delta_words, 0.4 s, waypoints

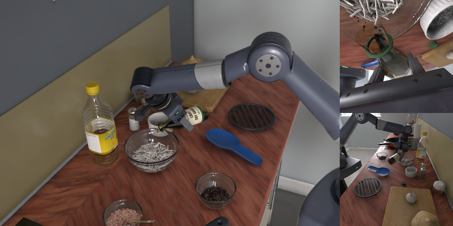R 14 654 926, 47 83 30, -54 0 84, 54. Camera 757, -3 55 83, 100 5 0

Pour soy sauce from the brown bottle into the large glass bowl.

R up 1 tipaway 0 close 8
